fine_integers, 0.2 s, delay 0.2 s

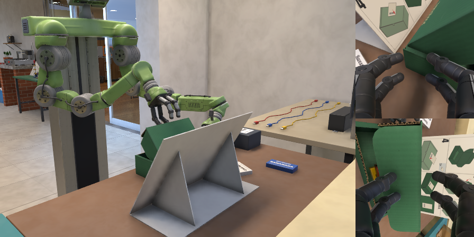R 576 14 197, 68 -3 -74, 73 -3 68, 54, tips 18 -35 147, 18 35 146, -18 34 146, -18 -33 146. L 667 138 73, 31 -77 -56, -92 -38 1, 35, tips 20 25 146, 18 -26 146, -18 -26 146, -18 26 146. Base. Camera 1400 -824 484, -66 71 -23, 73 68 -1
57589,1390,19651,18185,17423,6783,5359,1840,-3503,14686,1842,3457,14626,-1842,3419,14617,-1842,-3254,14610,66722,13775,7265,19868,-13262,10503,3511,1981,2541,14591,1842,-2570,14631,-1842,-2552,14625,-1842,2626,14620,0,0,0

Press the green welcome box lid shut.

57621,1436,16293,18047,17313,6975,4342,1840,-3040,14698,1842,3051,14635,-1842,3024,14675,-1842,-2963,14683,66677,13602,6399,19995,-13358,10395,3795,1683,2828,14740,1842,-2526,14625,-1842,-2509,14619,-1842,2589,14615,8,1,-1
